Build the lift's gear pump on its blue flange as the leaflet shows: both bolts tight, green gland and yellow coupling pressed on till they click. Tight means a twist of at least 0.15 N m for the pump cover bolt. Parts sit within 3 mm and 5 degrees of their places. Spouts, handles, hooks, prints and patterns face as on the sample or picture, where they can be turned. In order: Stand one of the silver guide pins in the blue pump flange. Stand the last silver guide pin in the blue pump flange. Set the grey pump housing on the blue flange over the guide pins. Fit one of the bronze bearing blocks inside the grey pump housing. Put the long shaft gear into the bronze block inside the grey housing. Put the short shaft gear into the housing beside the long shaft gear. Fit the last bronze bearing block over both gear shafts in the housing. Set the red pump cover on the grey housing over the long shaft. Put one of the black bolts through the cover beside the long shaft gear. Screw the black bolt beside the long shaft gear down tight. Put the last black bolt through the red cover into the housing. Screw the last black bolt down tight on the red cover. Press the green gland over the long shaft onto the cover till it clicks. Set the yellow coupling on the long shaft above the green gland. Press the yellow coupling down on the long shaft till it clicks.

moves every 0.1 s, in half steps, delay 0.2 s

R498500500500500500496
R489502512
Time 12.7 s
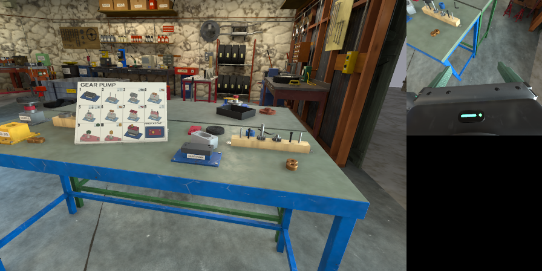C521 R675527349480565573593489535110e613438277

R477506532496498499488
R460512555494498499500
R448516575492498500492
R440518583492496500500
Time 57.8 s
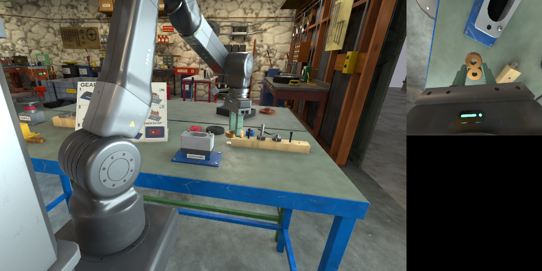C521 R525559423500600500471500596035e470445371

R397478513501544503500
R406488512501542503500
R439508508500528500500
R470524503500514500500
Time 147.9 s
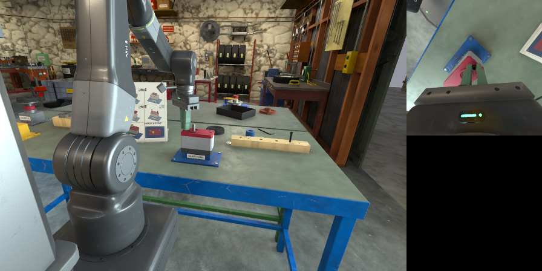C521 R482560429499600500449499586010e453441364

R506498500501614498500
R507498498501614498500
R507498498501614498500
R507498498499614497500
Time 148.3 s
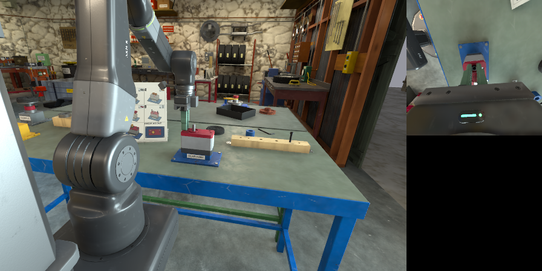C521 R482560429499600500530500596010e453441364

R507498498498616499500
R507498498500616500500
R506496495501606498510
R506496495499568497508
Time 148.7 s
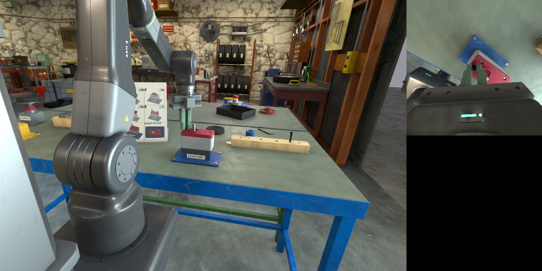C521 R482560429499600500591501542010e453441364

hold
hold
hold
R501500498500502500500
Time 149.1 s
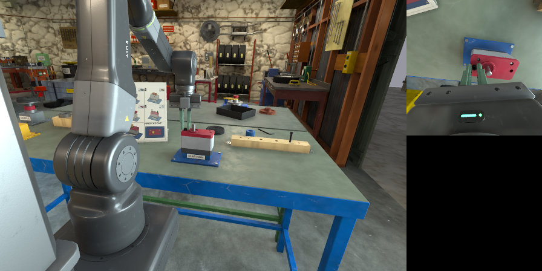C521 R482560429500600500600500503018e453441364

hold
hold
hold
R500498500500454500500
R500498500500408500500
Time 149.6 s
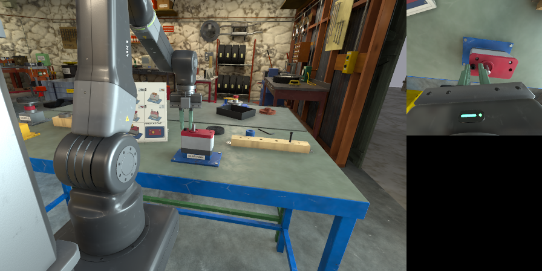C521 R483559429500600500600500502018e453441364

R498500499500388500500
R499500497500388500500
R501500498500388500500
R501498498500388500500
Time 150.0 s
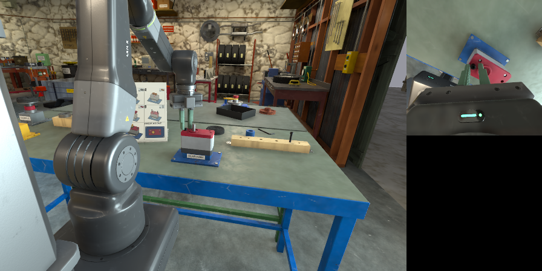C521 R483559429500600500585500553018e453441364

R500500500500388500500
R498500499500388500500
R498500499500388500500
R501498498500388500500
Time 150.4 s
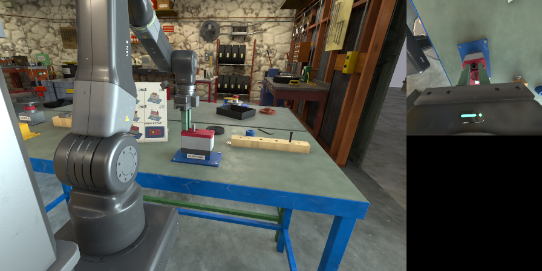C521 R483559429500600500519500598018e453441364

R501498498500388500500
R501500498500388500500
R498500499500388500500
R498500499500388500500
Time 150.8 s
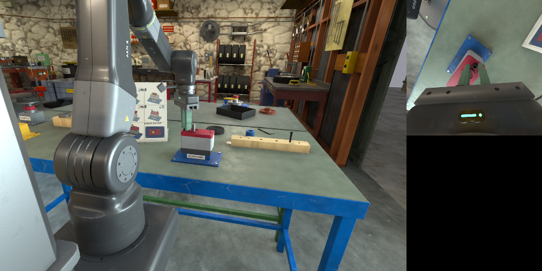C521 R483559429500600500440500580018e453441364

R500498500500388500500
R501498498500388500500
R501500498500388500500
R499500497500388500500
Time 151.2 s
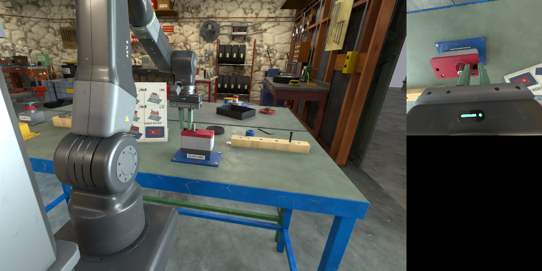C521 R483559429500600500401500510018e453441364

R500500500500388500500
R500500500500396500500
R501500498500434500500
R499498497500474500500
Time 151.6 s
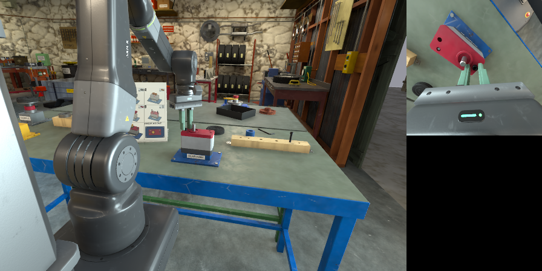C521 R483560429500600500425500434018e453441364

hold
R500500500500500500482
R500500500
hold
